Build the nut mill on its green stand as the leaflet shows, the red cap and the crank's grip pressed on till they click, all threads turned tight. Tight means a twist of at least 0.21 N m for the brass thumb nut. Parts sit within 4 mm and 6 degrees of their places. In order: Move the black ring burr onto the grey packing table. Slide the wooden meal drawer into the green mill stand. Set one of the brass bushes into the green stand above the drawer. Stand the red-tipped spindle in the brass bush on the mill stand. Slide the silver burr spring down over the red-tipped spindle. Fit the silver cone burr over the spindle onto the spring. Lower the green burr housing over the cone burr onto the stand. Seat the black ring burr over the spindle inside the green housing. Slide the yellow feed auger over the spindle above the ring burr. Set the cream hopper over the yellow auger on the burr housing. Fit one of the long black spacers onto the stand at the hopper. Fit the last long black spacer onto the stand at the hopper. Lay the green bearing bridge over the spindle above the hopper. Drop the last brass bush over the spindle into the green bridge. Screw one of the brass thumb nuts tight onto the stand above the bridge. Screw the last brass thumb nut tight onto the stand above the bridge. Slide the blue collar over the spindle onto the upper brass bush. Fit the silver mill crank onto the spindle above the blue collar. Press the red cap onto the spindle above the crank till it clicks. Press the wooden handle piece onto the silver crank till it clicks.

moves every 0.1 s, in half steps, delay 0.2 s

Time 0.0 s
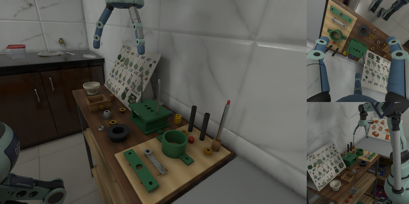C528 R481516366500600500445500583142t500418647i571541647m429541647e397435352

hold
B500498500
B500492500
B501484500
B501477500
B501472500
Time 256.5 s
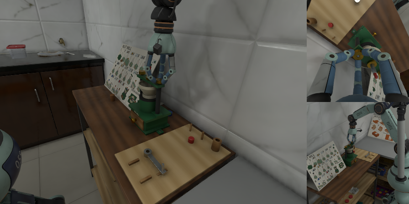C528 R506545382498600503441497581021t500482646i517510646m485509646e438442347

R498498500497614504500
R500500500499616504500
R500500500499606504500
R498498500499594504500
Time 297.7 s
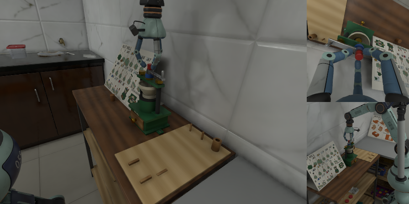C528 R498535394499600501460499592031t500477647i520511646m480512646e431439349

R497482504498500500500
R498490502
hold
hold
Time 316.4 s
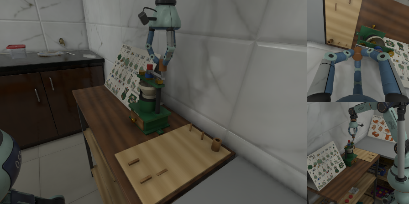C528 R508528378502600498468502595020t500481646i515508646m484509646e433438344

hold
hold
R500502500
R502506500
R502510500t500515492m516488490
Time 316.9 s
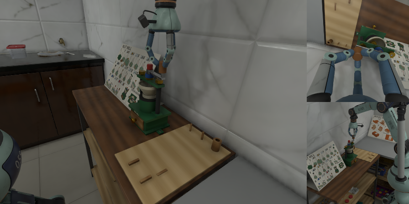C528 R508529378502600498468502595020t500481646i515508646m484509646e433438344

R502510500
R502510500
R502512500
R502512500
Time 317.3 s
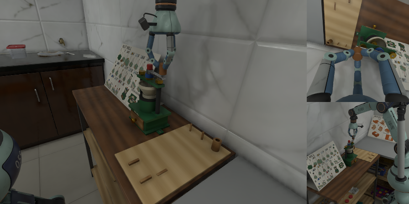C528 R508531378502600498468502595020t500481646i515508646m484508646e434439345

R502512500
R500510500
R500512500
R500514500
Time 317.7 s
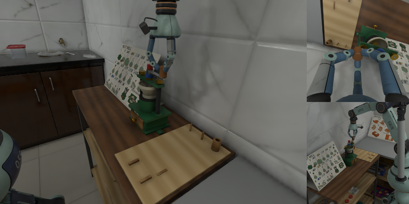C528 R509534378502600498468502595020t500481646i515508645m484508646e435439345

R500516500t500515493i486491492m516489491
R500518502
R500500500
hold
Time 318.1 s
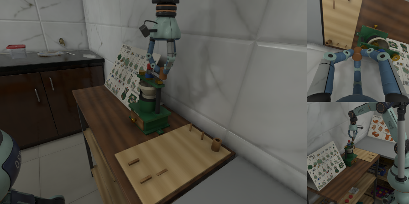C528 R509535378502600499468502595020t500480646i515507645m484507645e435440345

hold
hold
hold
Rt500516492i487491493
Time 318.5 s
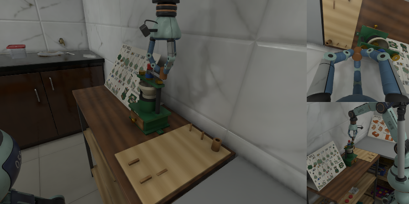C528 R509535378502600498468502595020t500480646i515507645m484507646e435439345

Rt499519491i485489492m519489489
R498506502t499520490i483488490m521488487
R498508502i482488489m521487487
R498510502
R500510502
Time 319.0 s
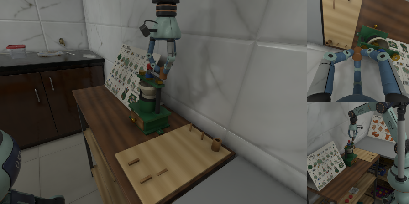C528 R509535378502600499468502595020t500481646i515507645m484508645e435439345

R500510502
hold
R498512502
hold
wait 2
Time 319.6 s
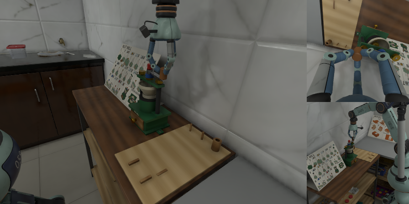C528 R509535378502600499468502595020t500481646i515507645m484507645e435440345

Rt499525486i478486486m525485483
R498514502t499526484i476485484m527484481
R498516502t499526484
R498518502t499526485
Rt499526485
R500518502t500524487i472486481m529485480
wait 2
R498518502
hold
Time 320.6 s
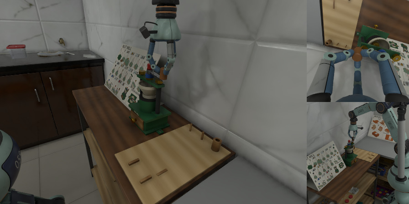C528 R509536378503600499468502595019t500481645i514508644m485508645e435440345

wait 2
R500510502
R498504502500500500500t500521489i476486484m526486483
R498498502t500519490i478488486m524487485
R498494502t500518491i480489488m522488487
R500494502t500517492i481490489m521489488
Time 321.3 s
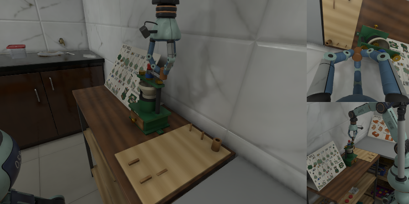C528 R509535378503600499468502595019t500481645i514508644m484508645e434439345

Rt500513494i485492492m516492491
Rt500504498i495497497m506497497
Rt500499500i501500500m499500500
R500502500t500497500i502501500m498501500
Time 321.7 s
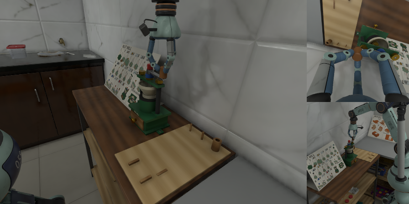C528 R509534378503600499468502595020t500481646i515508645m484509646e434439345

Rt500497500i502501500m498501500
hold
hold
Ri502501500m498501500
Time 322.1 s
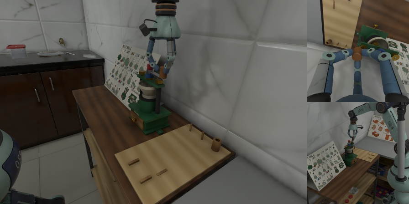C528 R509534378503600499468502595026t500477646i517509645m482510646e434439345

Ri503502500m498502500
Rt500499500i503502501m498502500
Rt500499501
Rt500499501i502501501m499501501
Ri501501501
R500498500
R500486500500500502500
R500474498502500502500
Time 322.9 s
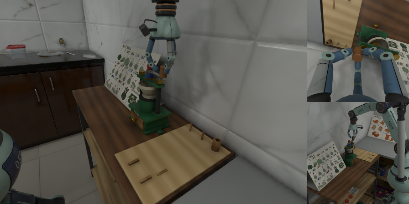C528 R509534378503600499468502595033t500475647i521512647m479512647e434439345

R502470498502500502500
R500474498502500502500
R500484500
hold
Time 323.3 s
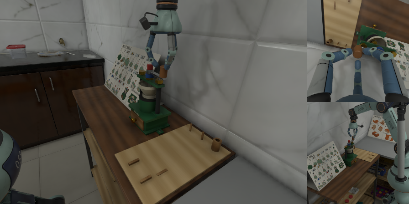C528 R509529378501600499468501595034t500475647i522512647m479512647e433438344

hold
Rt500505500i495497500m505497500
hold
Rt500505500i495497500m505497500
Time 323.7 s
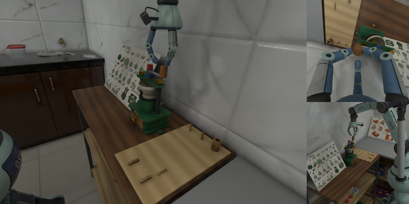C528 R509528378501600500468500595031t500477647i521512647m479512647e433438344

Rt500505500i495497500m505497500
Rt500505500i495497500m505497500
Rt500505500i495497500m505497500
Rt500505500i495497500m506497500
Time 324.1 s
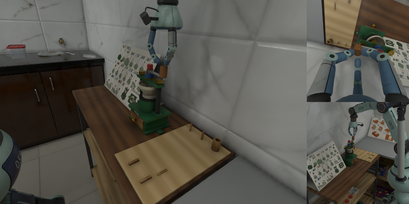C528 R509528378501600500468500595017t500484647i514508647m486508647e433438344

Rt500505500i495497500m506497500
Rt500505500i494497500m506497500
Rt500505500i494497499m506497499
Rt500505500i495497499m504497499
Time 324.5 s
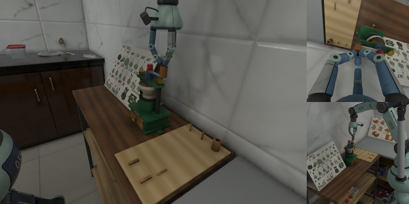C528 R509528378501600500468500595002t500491647i508504647m493504648e433438344

Rt500502499i496498498m504497498
Rt500505497i493496496m507496496
Rm508496496
Rt500505498
hold
R500506500
R500512500
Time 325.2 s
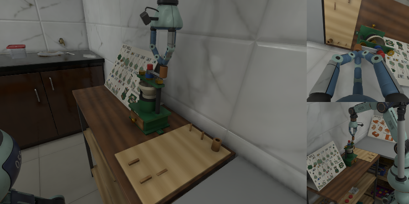C528 R509528378501600500468500595000t500492647i507503647m494503648e433438344

R500514500
R500514500
R500514500
R500518500500500502500m506497497
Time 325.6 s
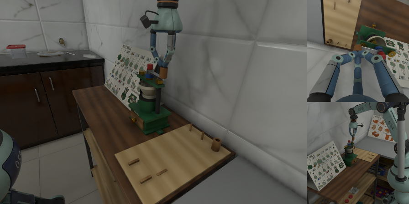C528 R509530378501600500468500595000t500492647i507503647m494503647e434439344

R500520500i494497497
R500520500t500512493i484492490m515492490
R500522500t500529479i465481468m535481467
Rt500540463i455476442m545476441
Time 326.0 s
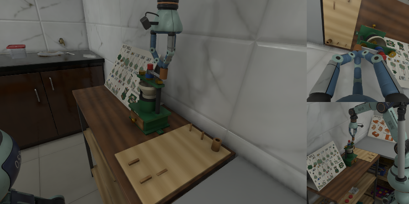C528 R509531378501600500468500595000t500492647i506502647m494502647e434439344

R498518502t500542460i455476437m545475436
Rt500541461i456476438m545476437
hold
Ri456476439m545476438
Rt500540461m544476438
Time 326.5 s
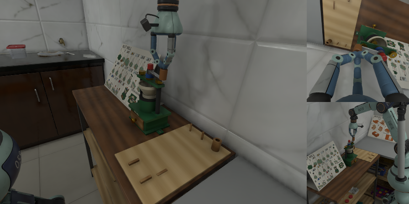C528 R509531378501600500468500595000t500494646i505501645m495501645e435439344

R498512502t500536467i459478448m541478448
R498504502t500531473i463481458m538481457
R498496502t500526479i467484467m533483467
R498488502t500520485i473487476m528487476
R500486502t500517487i477488479m524489479
R500490500t500505493i489495489m511495489
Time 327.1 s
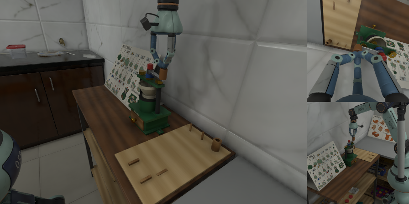C528 R509530378500600500468500595000t500493645i505502646m495502646e434439344

Rt500487499i509506499m490507499
Rt500478502i521513503m479514503
Rt500480503m479513504
Rt500489502m486508502
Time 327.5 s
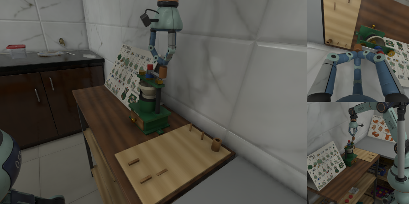C528 R509529378500600500468500595016t500481644i513507644m488507645e434439344

Rt500498500i505503500m495503500
Rt500501501i500501500m499500500
Ri499500500m501499500
Rt500501500i498500500m502499500
Rt500501500i499499500
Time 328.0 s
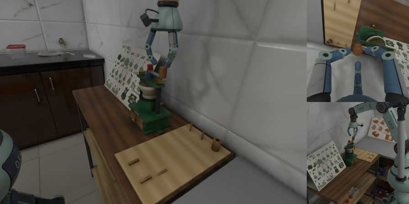C528 R509529378500600500468500595040t500472646i524514647m476514647e434439344

Rt500501500i499499500
Rt500501500m501499500
Ri499500500
Ri499500500
Rt500501500m501499500
hold
Rm501500500
hold
R500504500
R500512500
R500518500
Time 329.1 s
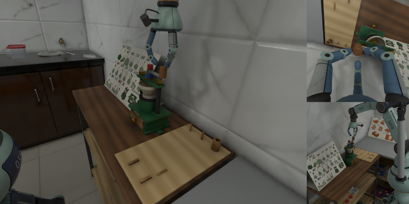C528 R509529378500600500468500595037t500474646i523513647m478513647e434439344

R500518500
R500516500
hold
hold
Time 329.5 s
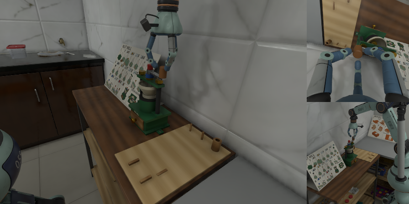C528 R509532378500600500468500595037t500474646i523513647m478513647e435439344

Rt500502500i498499500m502499500
Rt500505500i495497500m504497500
Rm504497500
Rt500505500i495497500m504497500
